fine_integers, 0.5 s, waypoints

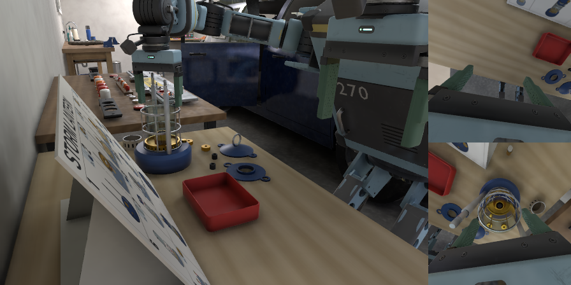R 575 -252 174, -1 0 -100, 66 -75 0, 94. L 476 242 238, 0 0 -100, 0 -100 0, 110. Base. Camera 810 469 349, -44 -82 -36, -88 48 0
57466,-25219,17404,29376,11127,-109,9358,47603,24173,23818,31392,1,33,11000,0,0,0

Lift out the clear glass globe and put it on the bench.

57463,-25221,16704,29412,11105,-42,9058,47603,24157,23820,31416,9,4,11000,35,-47,-1
